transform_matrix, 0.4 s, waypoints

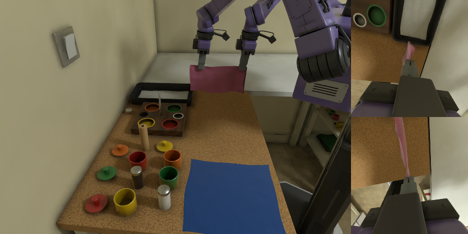R 371 20 173, 10 -1 -99, 52 -85 6, 2. L 524 111 174, 10 -1 -99, 52 -85 7, 2. Base. Camera 15 931 532, 53 -65 -55, -79 -62 -3
right matrix: 0.847 0.522 0.100 0.371 0.526 -0.850 -0.014 0.020 0.077 0.065 -0.995 0.173; gripper: 0.002
left matrix: 0.847 0.521 0.103 0.524 0.525 -0.851 -0.015 0.111 0.080 0.067 -0.995 0.174; gripper: 0.002
base: 0.000 0.000 0.000

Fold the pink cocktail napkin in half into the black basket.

right matrix: 0.821 0.515 0.245 0.444 0.543 -0.838 -0.059 0.026 0.175 0.181 -0.968 0.188; gripper: 0.003
left matrix: 0.821 0.516 0.246 0.596 0.543 -0.838 -0.057 0.117 0.177 0.180 -0.968 0.188; gripper: 0.003
